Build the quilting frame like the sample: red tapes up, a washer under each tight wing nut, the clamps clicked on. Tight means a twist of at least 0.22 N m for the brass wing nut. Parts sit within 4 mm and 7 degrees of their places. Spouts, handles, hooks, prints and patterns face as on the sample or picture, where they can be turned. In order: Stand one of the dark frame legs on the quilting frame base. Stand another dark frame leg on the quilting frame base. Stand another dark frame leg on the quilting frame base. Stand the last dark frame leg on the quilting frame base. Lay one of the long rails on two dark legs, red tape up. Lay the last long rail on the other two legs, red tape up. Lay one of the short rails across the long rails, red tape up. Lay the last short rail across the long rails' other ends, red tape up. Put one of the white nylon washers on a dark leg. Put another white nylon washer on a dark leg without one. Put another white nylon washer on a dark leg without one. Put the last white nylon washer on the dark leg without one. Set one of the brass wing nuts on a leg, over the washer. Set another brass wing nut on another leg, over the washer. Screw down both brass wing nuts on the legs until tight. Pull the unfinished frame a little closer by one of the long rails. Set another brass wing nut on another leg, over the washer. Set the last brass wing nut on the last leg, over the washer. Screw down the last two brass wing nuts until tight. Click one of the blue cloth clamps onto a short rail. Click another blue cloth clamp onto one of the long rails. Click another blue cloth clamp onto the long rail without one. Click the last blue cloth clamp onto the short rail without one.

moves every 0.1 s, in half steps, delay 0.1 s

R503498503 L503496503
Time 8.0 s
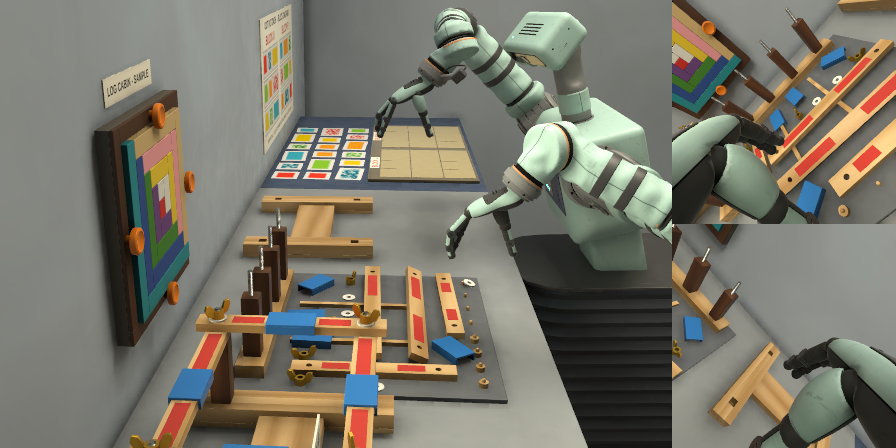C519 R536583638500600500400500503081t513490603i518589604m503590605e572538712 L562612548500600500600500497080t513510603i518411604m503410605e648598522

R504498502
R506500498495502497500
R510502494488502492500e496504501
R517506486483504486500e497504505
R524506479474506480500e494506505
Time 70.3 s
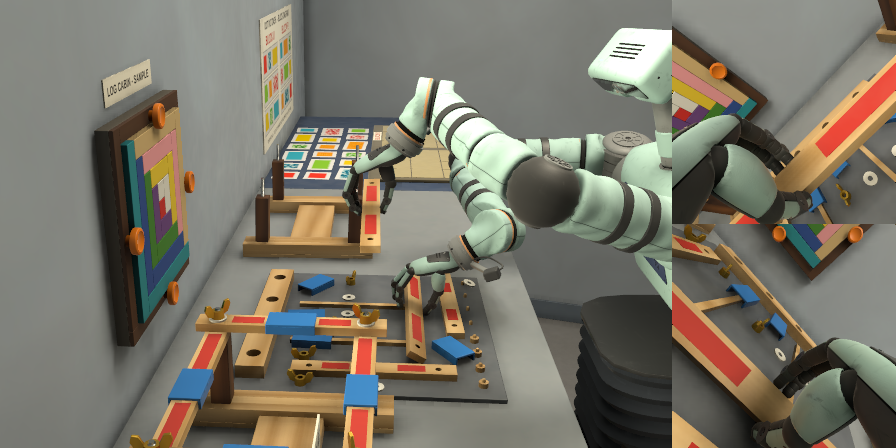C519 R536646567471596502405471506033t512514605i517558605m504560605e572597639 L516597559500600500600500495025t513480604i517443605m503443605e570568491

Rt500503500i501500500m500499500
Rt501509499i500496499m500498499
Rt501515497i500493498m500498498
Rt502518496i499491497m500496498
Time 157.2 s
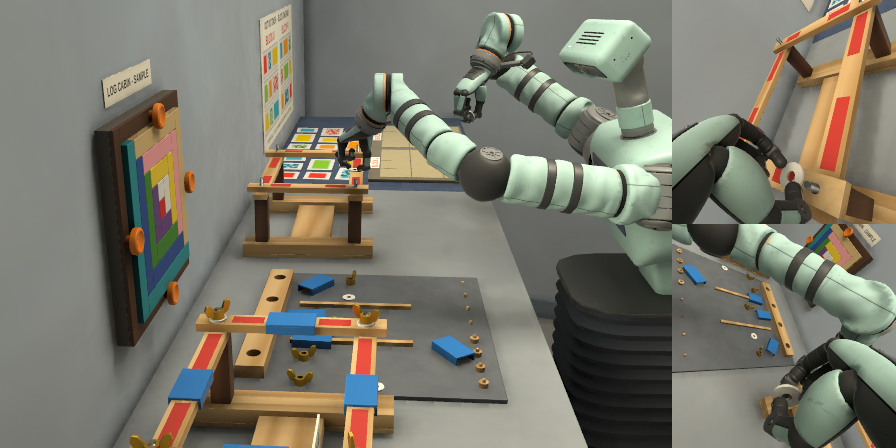C519 R569580645500600499419500442000t515532590i516543592m506538554e600558729 L511606644500600500578500437010t515477591i515447592m505462554e567587570

L504510499m500501502
Rt501504498
Li500503499
hold
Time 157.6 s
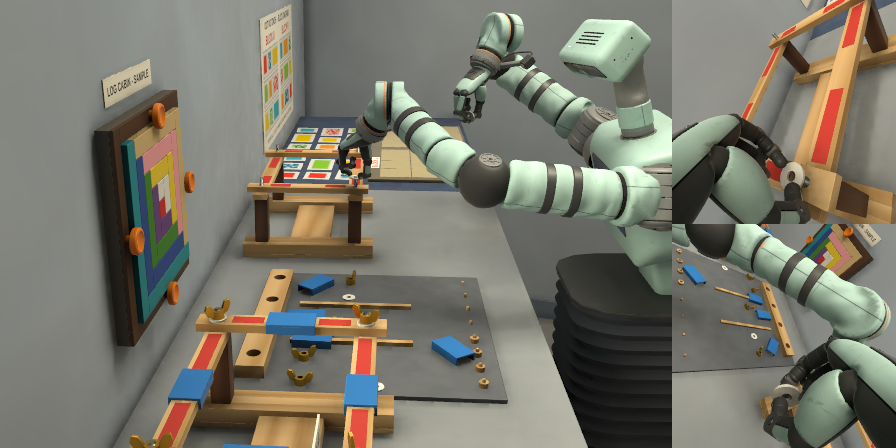C519 R569580645500600499419500442000t515532590i516543592m506538554e600558729 L511609644500600500578500437009t514477591i515447591m505463556e567588569

L503498497m500500501
L503500497
L503502500
L503504500
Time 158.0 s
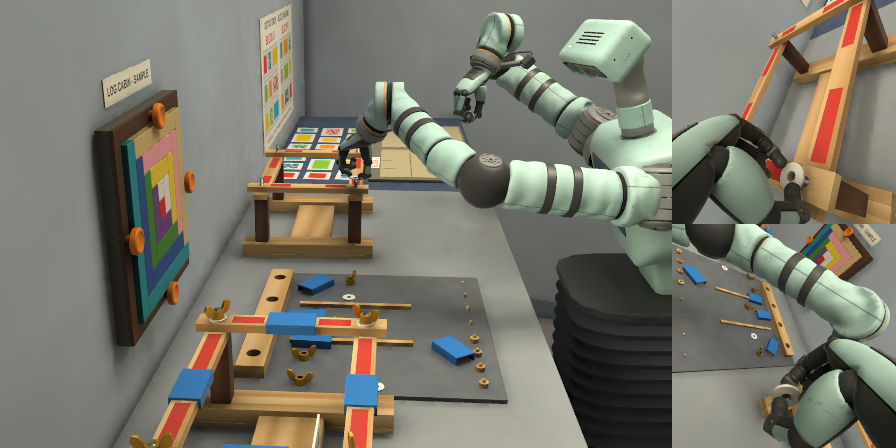C519 R569580645500600499419500442000t515532590i516543592m506538554e600558729 L511609644500600500578500437009t514477591i515447592m505463557e566588569

L503504497
L503502497
hold
hold
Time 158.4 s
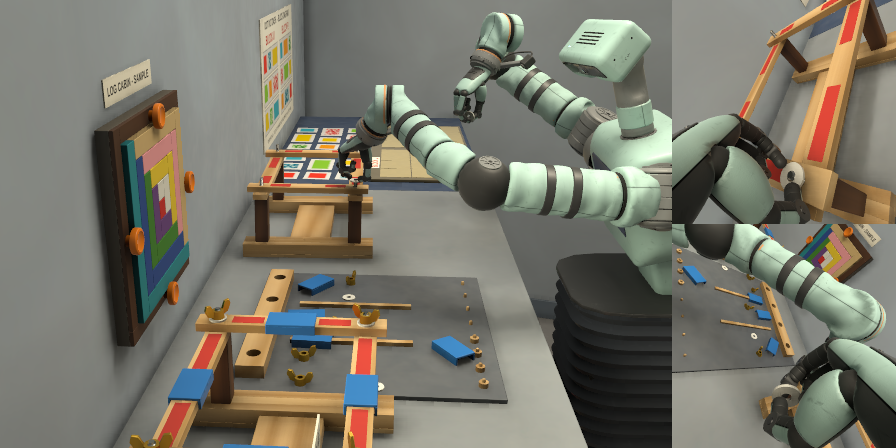C519 R569580645500600499419500442000t515532590i516543592m506538554e600558729 L511610644500600500578500437009t514477591i515447592m505463557e566589569

hold
L503500500
L503502500
L503506497
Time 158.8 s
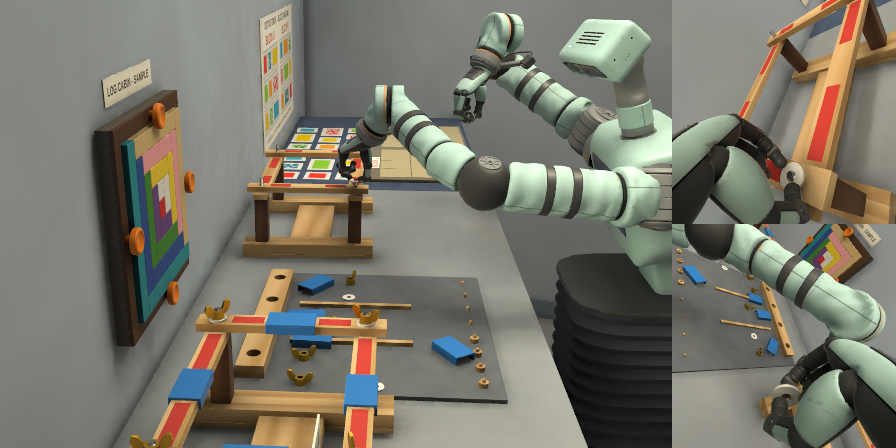C519 R569580645500600499419500442000t515532590i516543592m506538554e600558729 L511611644500600500578500437009t514477591i515447592m505463557e566589569

L503508497
L502506499
L503506500
Le501498502
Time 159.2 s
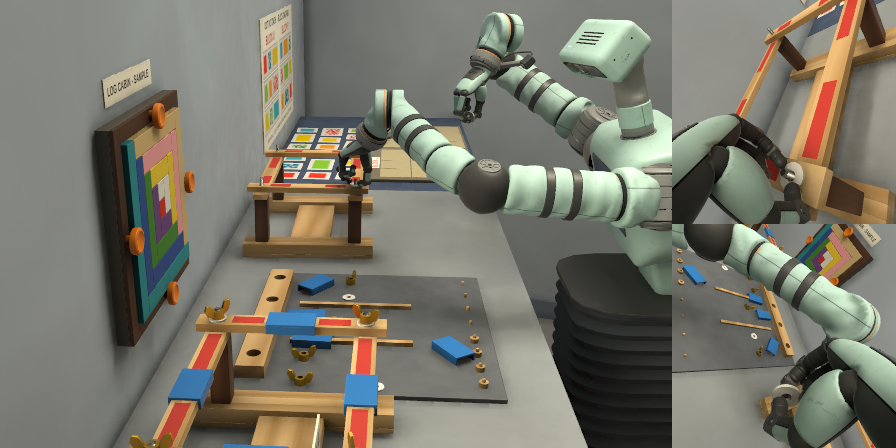C519 R569580645500600499419500442000t515532590i516543592m506538554e600558729 L511613644500600500577500437009t514477591i515447592m505463557e566591569

hold
hold
hold
Lt501499499i501502499
